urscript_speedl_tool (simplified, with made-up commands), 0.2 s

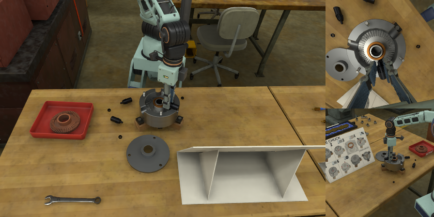R 55 594 598, 0 100 0, 43 0 90, 20. Base. Camera 1583, 4 73 69, 100 -6 0

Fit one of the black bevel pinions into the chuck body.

speedl(in_tool([0.000, 0.000, 0.023, 0.00, 0.00, 0.00]), a=5)
rq_move(255)
set_base([0.000, 0.000, 0.00])
